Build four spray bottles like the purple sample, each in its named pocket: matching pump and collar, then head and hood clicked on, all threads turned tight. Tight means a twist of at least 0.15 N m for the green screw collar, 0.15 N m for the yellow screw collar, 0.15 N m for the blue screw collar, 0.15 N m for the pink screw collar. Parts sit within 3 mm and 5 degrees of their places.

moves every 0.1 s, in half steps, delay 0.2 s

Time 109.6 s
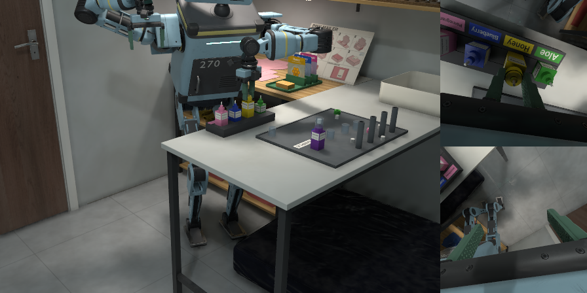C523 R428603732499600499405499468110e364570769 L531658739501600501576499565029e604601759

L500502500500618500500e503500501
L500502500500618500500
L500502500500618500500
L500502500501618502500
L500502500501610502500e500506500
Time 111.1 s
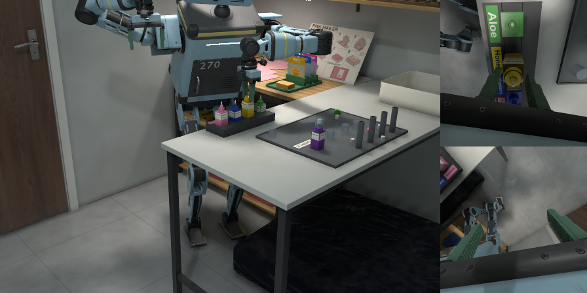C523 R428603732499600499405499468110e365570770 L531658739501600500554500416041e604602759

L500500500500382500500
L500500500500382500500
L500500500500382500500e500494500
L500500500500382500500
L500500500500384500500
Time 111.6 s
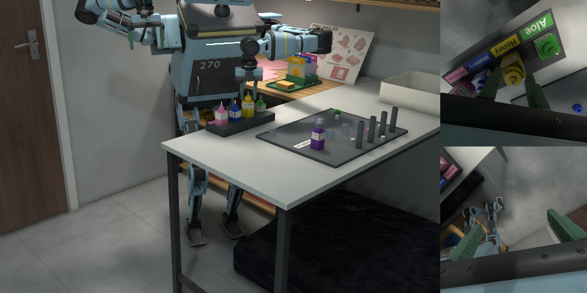C523 R428603732499600499405499468110e365570770 L531658739501600500600499510041e604601759

L499498498500382500500e500494500
L500500500500380500500
L500500500500382500500
L500500500500382500500e501490502
L500500500500382500500
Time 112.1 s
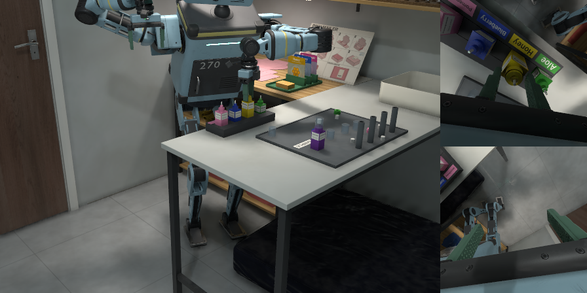C523 R428603732499600499405499468110e365570770 L531658739501600500535499594041e604600759

L500500500500382500500
L500502500500382500500
L500500500500382500500e500492500
L500500500500382500500
L500500500500382500500
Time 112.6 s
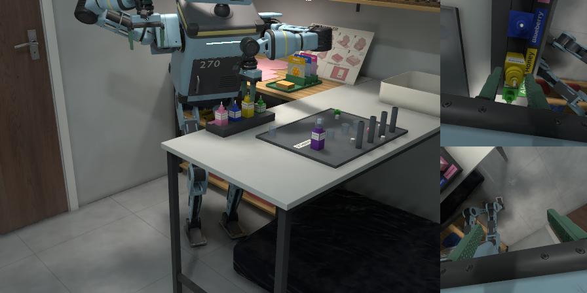C523 R428603732499600499405499468110e364570769 L531658739501600501432500573041e604598759

L500498500500382500500
L500500500500382500500e498486501
L500500500500382500500
L500500500500382500500
L500500500500382500500
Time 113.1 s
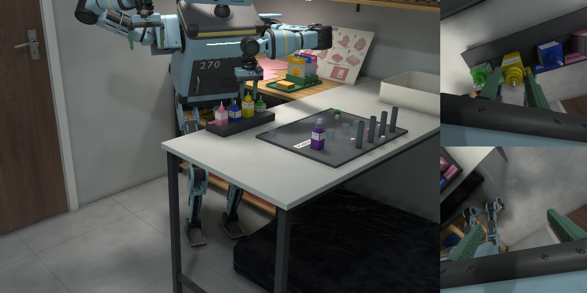C523 R428603732499600499405499468110e365570770 L531658739500600501404501471041e604596759

L500500500500382500500
L500500500500390500483
L500500500500432500500
L500500500500476500500
hold
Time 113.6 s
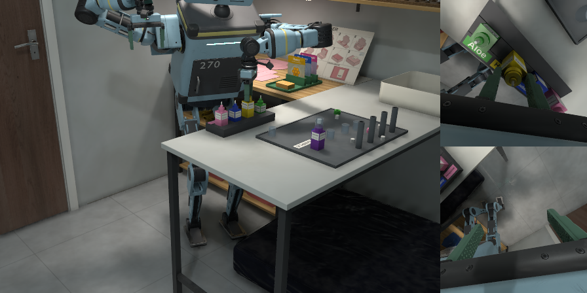C523 R428603732499600499405499468110e365570770 L531658739500600500482500402041e604595759

hold
hold
hold
hold
hold
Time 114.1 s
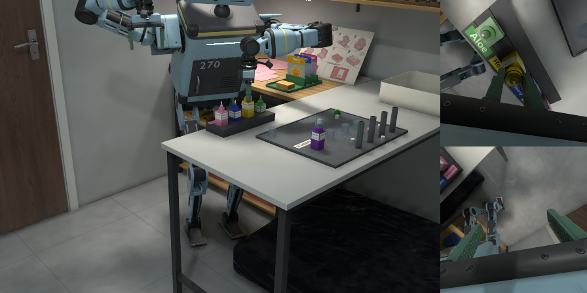C523 R428603732499600499405499468110e365570770 L531658739501600500492500400029e604595759

L500500500500500500495
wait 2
L500502500502548499500e497494499
L500502500502596499500
L501502502500614500500
L501502502500616500500
L501502502500616500500
L500502500502614499500e499504498
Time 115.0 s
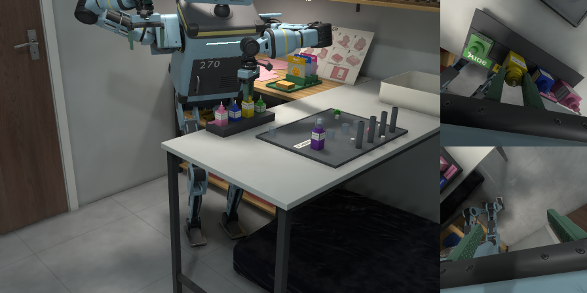C523 R428603732499600499405499468110e364570769 L531658739500600500440500420029e604595759

L500502500501616497500
L501502502499616498500
L503502501500616500500
L503502501500616500500e500504500
L502502499499614498500
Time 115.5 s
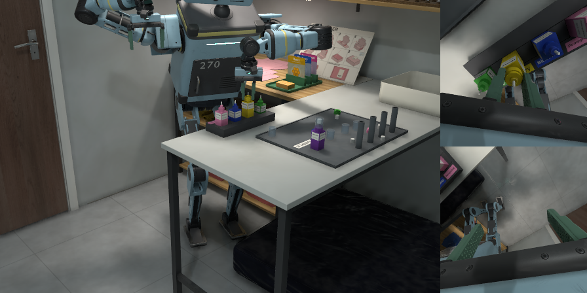C523 R428603732499600499405499468110e365570770 L530658739500600500401500516029e604597759

L502502499499616498500
L502502499499616498500e500502500
L502502499500616500500
L502502499500616500500
L500502500500614500500
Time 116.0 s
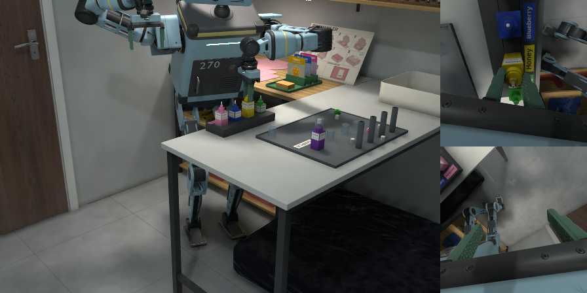C523 R428603732499600499405499468110e365570770 L531658739500600501469499595029e604599759

L500502500500614500500e499504498
L500502500500616500500
L500502500498616501500e500504500
L500502500498616501500
L499502498500616500500
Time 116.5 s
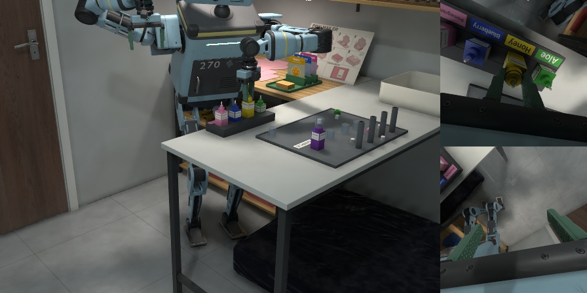C523 R428603732499600499405499468110e365571770 L531658739501600501569499572029e604600759

L499502498500616500500e500502500
L499502498501616502500
L500502500501614502500
L500502500500616500500e500502500
L500502500500610500504
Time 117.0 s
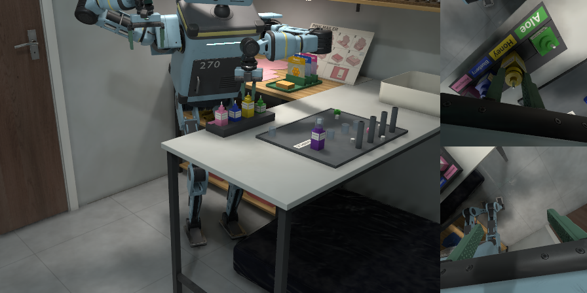C523 R428603732499600499405499468110e365570770 L531658739501600501596499472029e604601759

L500502500500582500500
L500502500500548500504
L500500500500524500500
L500500500500514500500
L500500500500508500504
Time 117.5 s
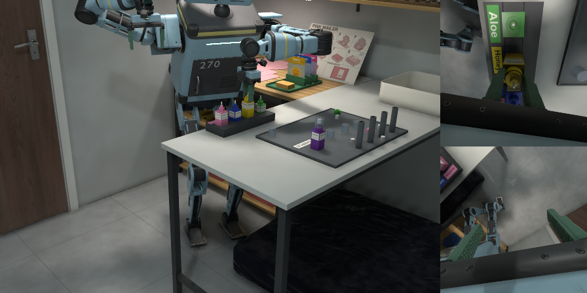C523 R428603732499600499405499468110e365570770 L531659739501600501546500411029e604602759

hold
hold
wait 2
L500500500500502500514
hold
hold
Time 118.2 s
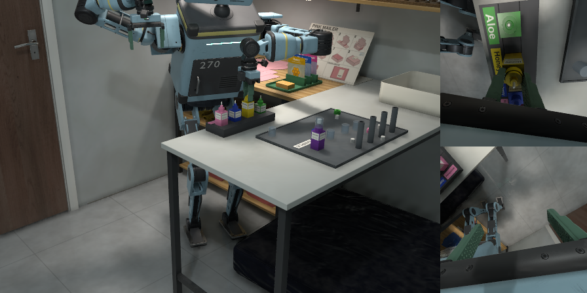C523 R428603732499600499405499468110e365570770 L531659739501600501541501409029e604603759

hold
hold
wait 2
L500496500
L500476500
L502454499500496500500
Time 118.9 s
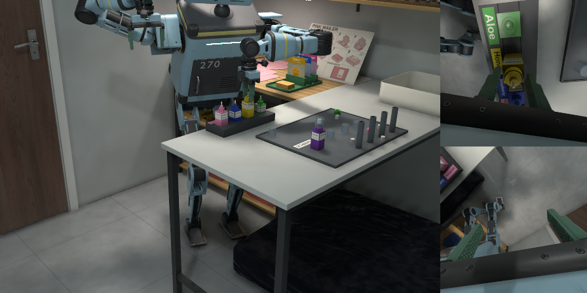C523 R428603732499600499405499468110e365570770 L531659739501600501540501409043e604602759

L514438493500480500500
L530438485500458500500e518458518
L552464474500430500500e532468529
L566498467500408500500
L571518464500400500500
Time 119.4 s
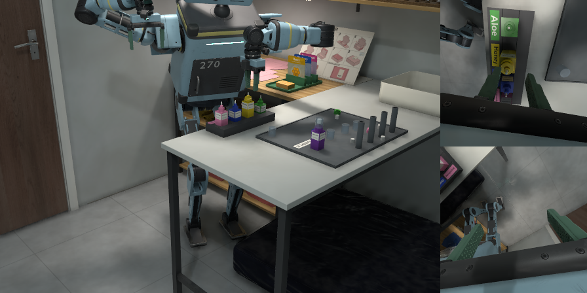C523 R428603732499600499405499468110e365570770 L535645737501600500560500420043e606595761

L573526463500398500500
L572526461500398500500
L573528463502398499500e526510525
L573526463500400500500e524502526
L572526461499398498500
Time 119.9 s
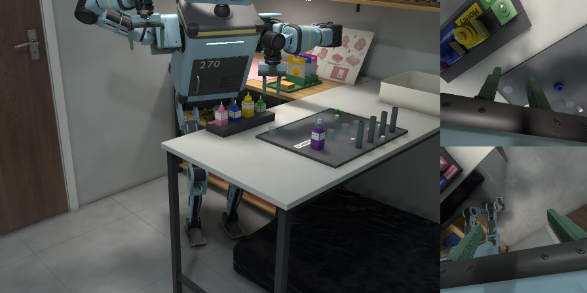C523 R428603732500600499405499468110e364570769 L555651727500600501600500503043e617597770

L571526464499398498500
L571528464500400500500
L572526461500400500500
L573528463500398500500
L571530464499398498500e504508504
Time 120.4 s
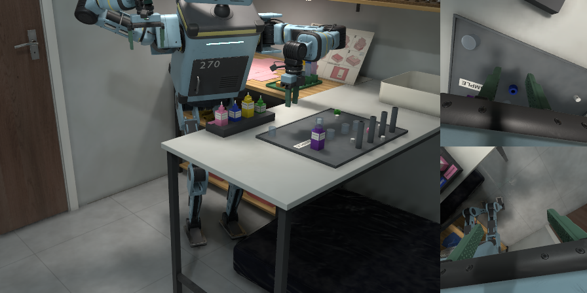C523 R428603732499600499405499468110e364570770 L575658717500600501555499583043e622600776

L570532465499402498500
L561536469499412498500
L550542475500428500500
L531542482500454500500
L516538492499478498500
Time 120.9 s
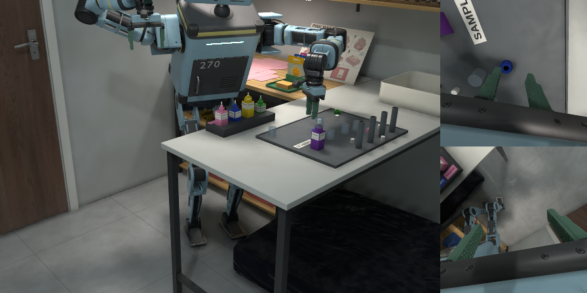C523 R428603732499600499405499468110e365570770 L593667708501600502469498595043e624604777

L505522497
L500506500500498500500
hold
hold
L498520501
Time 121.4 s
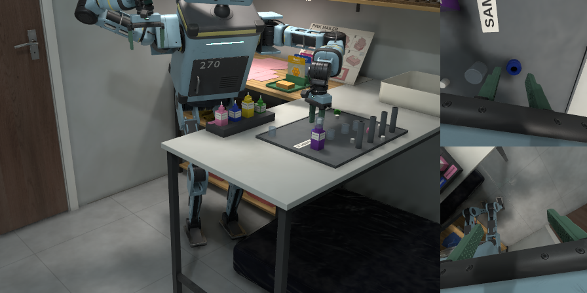C523 R428603732499600499405499468110e365570770 L596674706501600502454499589043e623607776

L498538501498502501500
L500542500
L502532499
L500520500
L500510500
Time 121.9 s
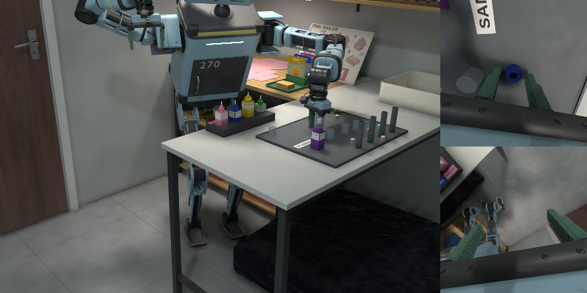C523 R428603732499600499405499468110e365570770 L596681707500600501455499589043e623610776

hold
hold
L500500500500500500481
hold
hold
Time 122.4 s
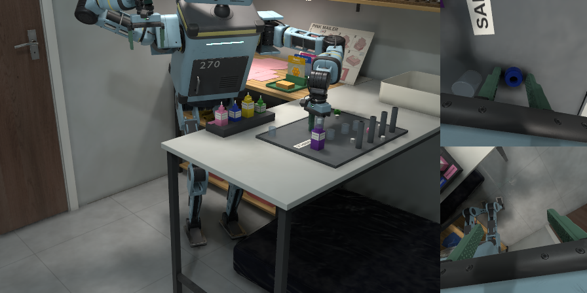C523 R428603732499600499405499468110e365570770 L596683707500600501455499589043e622612776

hold
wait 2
L493478504500494500500
L480458505500482500500
L454448512500456500500e497470495
L428452518502432499500e492470488
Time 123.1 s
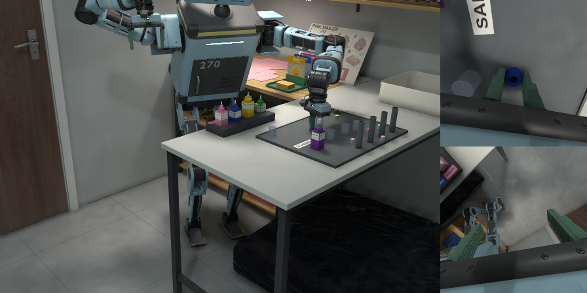C523 R428603732499600499405499468110e365570770 L595681707500600501453499588029e623611776

L417458522502422499500e487476482
L415466523500418500500
L414466521500418500500
L413472523501418502500
L412470522500416500500
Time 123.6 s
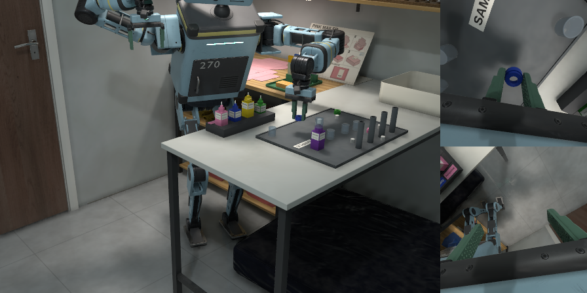C523 R428603732499600499405499468110e365570770 L577669711501600501411501546029e620604773

L412468522500414500500
L411470523500414500500e464476469
L412470524500412500500e455474464
L411468523500412500500e453478465
L409468523501412502500e449478465
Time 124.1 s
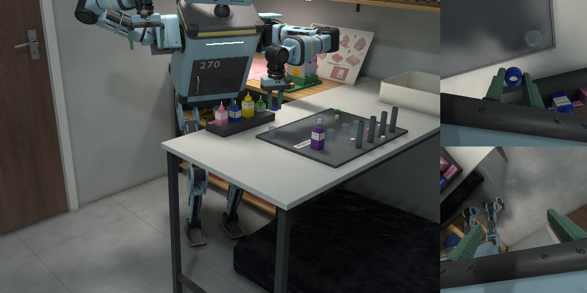C523 R428603732499600499405499468110e365570770 L553660717501600500405501470029e612600765

L407468524501410502500e445472467
L409472523500412500500
L411478523500416500500
L427490519498430501500
L453508513498452501500
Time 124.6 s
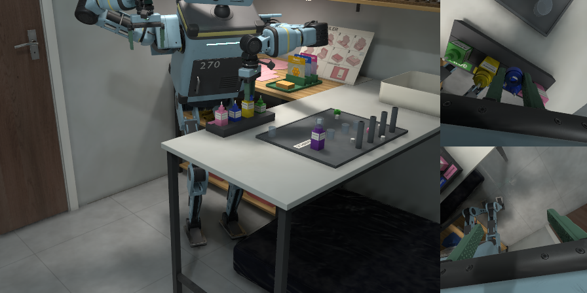C523 R428603732499600499405499468110e365570770 L529652724501600501458501409029e597593756

L477514507501472502500
L490510503
hold
hold
hold
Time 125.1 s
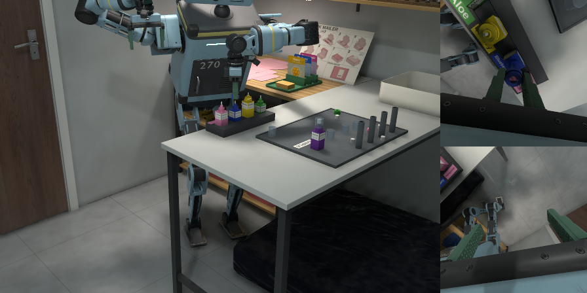C523 R428603732499600499405499468110e365570770 L517652727501600500497500400029e588592752

L502516499
L504532498
L502536499
L502530499
L500524500
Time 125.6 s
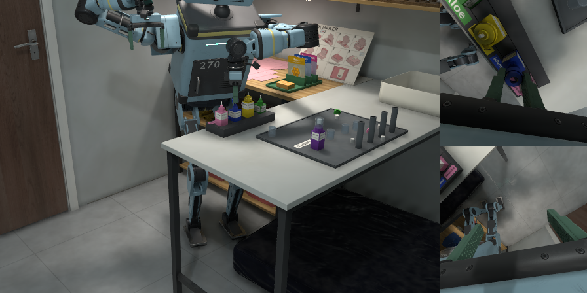C523 R428603732499600499405499468110e365570770 L517657726501600500496500400029e589594751

L500516500500508500500
L500508500500548500500
L500506500500592500500
L500502500500612500500
L500500500500618500500e500502500
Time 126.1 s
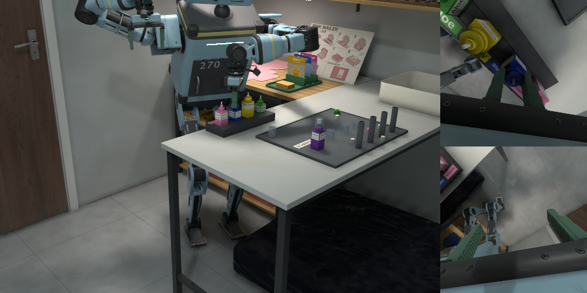C523 R428603732499600499405499468110e365570770 L517662727501600501472501404029e589597751

L500502500500620500500
L500502500500618500500
L500502500500618500500
L501502502500618500500
L501502502500618500500e500500500
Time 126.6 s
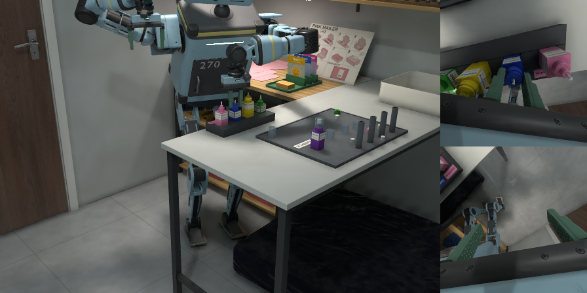C523 R428603732499600499405499468110e365570770 L517662726501600500402501482029e589599751

L501502502500618500500
L500502500499618498500
L500502500499618498500
L502502499502618499500
L502502499502618499500e500500500
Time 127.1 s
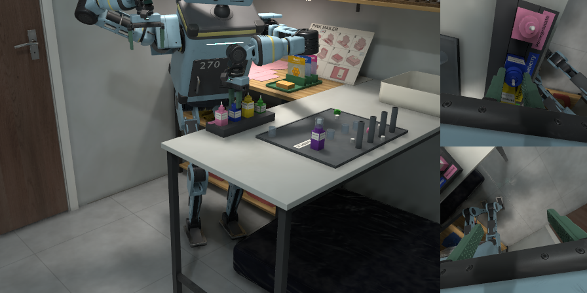C523 R428603732499600499405499468110e365570770 L517662727500600500440500580029e589600751

L503502501500616500500
L501502502499616498500
L500502500499618498500
L500502500500620500500
L502502499500618500500e500502500
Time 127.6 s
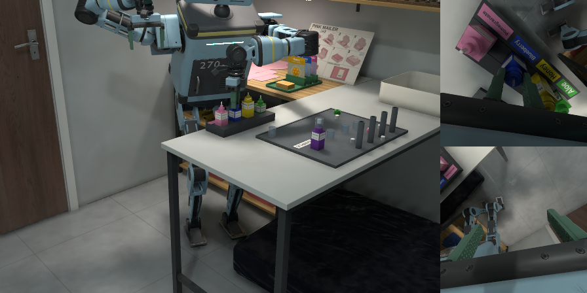C523 R428603732499600499405499468110e365570770 L517662727501600500545500589029e589601751

L502502499500616500500
L502502499500618500500
L502502499500618500500
L500502500500618500500e500498500
L500502500499618498500
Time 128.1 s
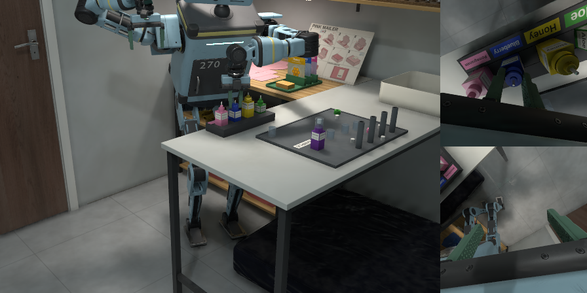C523 R428603732499600499405499468110e365570770 L517662727500600501600500500029e589603751

L500502500499616498500
L502502499500610500500
L502502499500570500500
L502502499500524500500
hold
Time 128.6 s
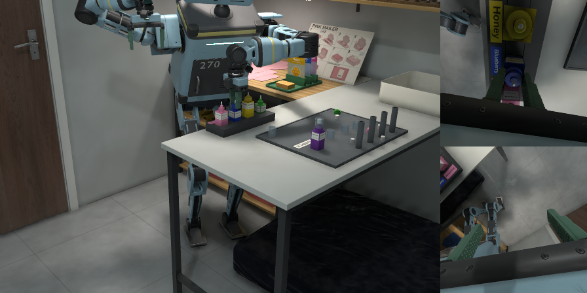C523 R428603732499600499405499468110e365570770 L517663727500600501550500413029e589603751

hold
L500500500500500500512
L500498500500492500500
L500498500500450500500
L500498500499406498500e497490499
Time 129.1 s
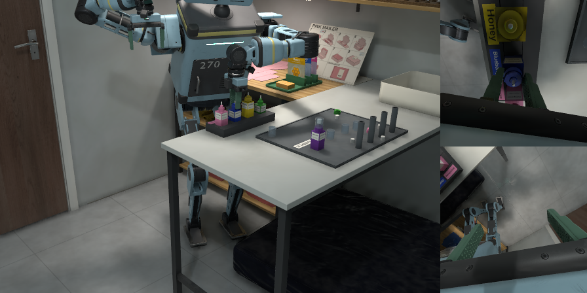C523 R428603732499600499405499468110e365570770 L517663727500600501546500411040e589603751

L500500500500386500500
L500500500500382500500
L500500500500382500500
L500500500500380500500
L500500500500382500500e500496500
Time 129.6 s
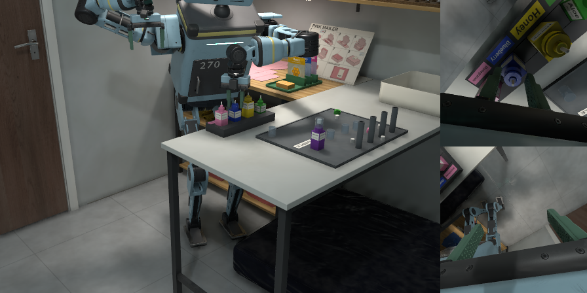C523 R428603732499600499405499468110e365570770 L517662727501600500598499482041e589602751

L500500500500384500500
L500500500500382500500
L500500500501382502500
L500500500501382502500e501490502
L500500500500382500500
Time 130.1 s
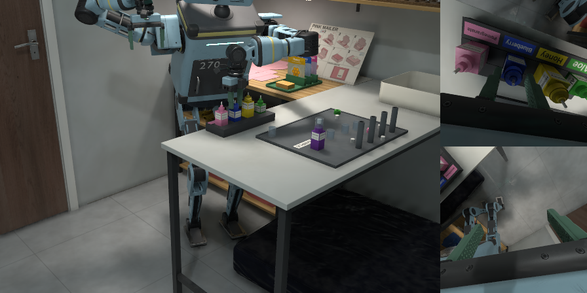C523 R428603732499600499405499468110e365570770 L517662727501600500559499580041e589602751

L500500500500382500500
L500502500500382500500
L500498500500382500500
L500498500500382500500
L500500500500382500500
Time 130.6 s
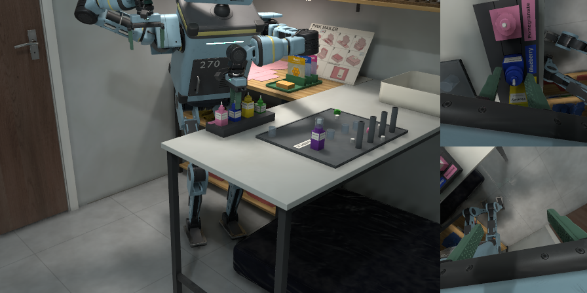C523 R428603732499600499405499468110e364570769 L517662727501600501454500589041e589601751

L500500500500382500500e497492499
L500500500500382500500
L500500500500382500500
L500500500500380500500
L500500500500382500500
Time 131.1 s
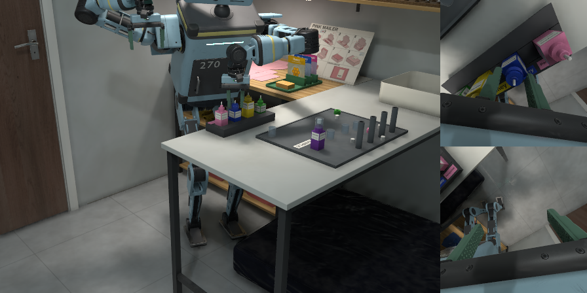C523 R428603732499600499405499468110e365570770 L517662727500600500400500498041e589599751

L500500500500382500500e497492499
L500500500500382500500
L500500500500382500500
L500498500500390500483
L500500500500432500500
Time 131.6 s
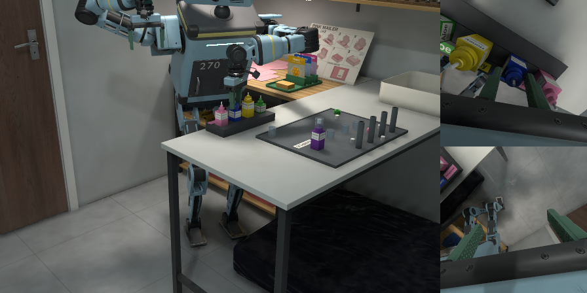C523 R428603732499600499405499468110e365571770 L517662727501600500458500409041e589598751

L500500500500476500500
hold
hold
hold
L500502500500548500500e497500499
L500502500500598500500
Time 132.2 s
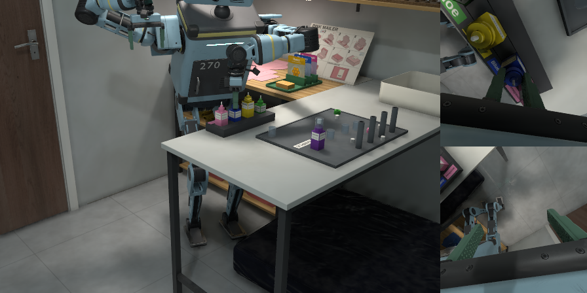C523 R428603732499600499405499468110e365571770 L517662727501600500498500400029e589598751

L500502500502616499500
L500502500502618499500
L501502502500618500500e500504500
L501502502500620500500
L501502502502618499500
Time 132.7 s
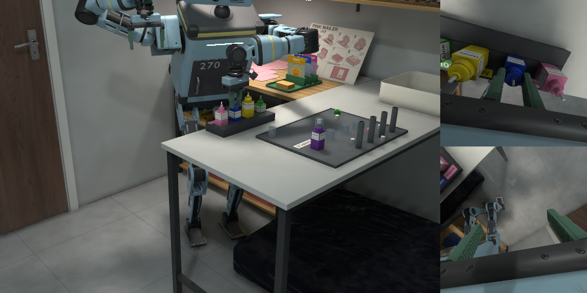C523 R428603732499600499405499468110e365571770 L517662726501600500420501440029e589599751

L501502502502618499500
L501502502500618500500e497502499
L501502502499618498500
L501502502499618498500
L502502499502618499500
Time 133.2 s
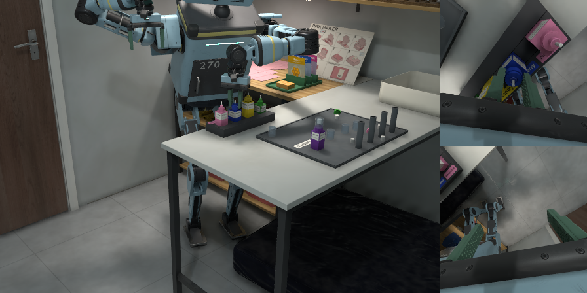C523 R428603732499600499405499468110e365570770 L517662727500600500411500546029e589600751

L502502499502618499500e500500500
L502502499499620498500
L503502501499620498500
L502502499500618500500
L502502499500616500500
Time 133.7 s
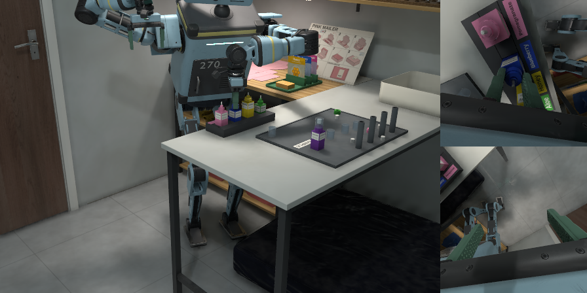C523 R428603732499600499405499468110e365570770 L517663727501600500503500600029e589601751

L502502499500618500500e500500500
L502502499500618500500
L502502499499618498500
L500502500499618498500
L500502500500618500500
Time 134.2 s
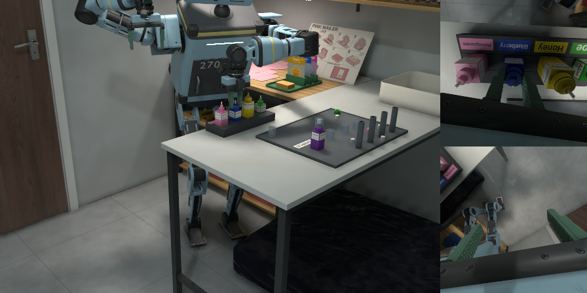C523 R428603732499600499405499468110e365570770 L517663727500600501591499542029e589602751

L500502500500618500500e500498500
L500502500500618500500
L500502500500620500500
L500502500500610500500
L500502500500568500500
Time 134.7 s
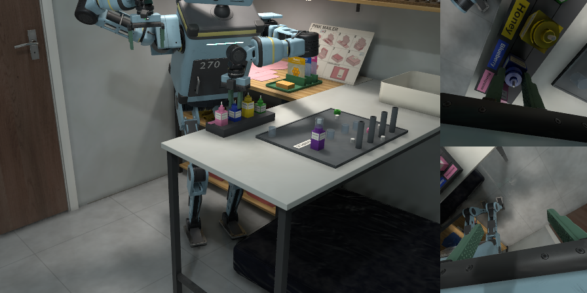C523 R428603732499600499405499468110e365570770 L517663727501600500578500437029e589602751

L500502500500524500500
hold
hold
L500502500500500500512
L500502500500492500500
L500502500500450500500
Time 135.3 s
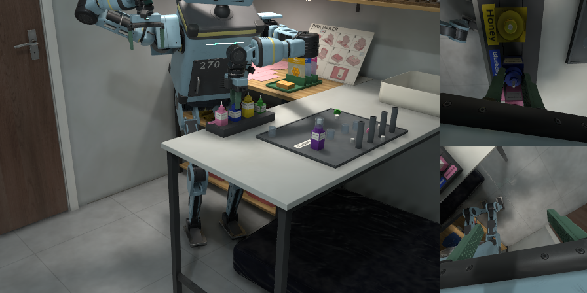C523 R428603732499600499405499468110e365570770 L517663727500600500545500411029e589603751

L500502500502404499500e497492499
L500502500502384499500
L499498498500382500500
L500500500500382500500
L500500500500380500500
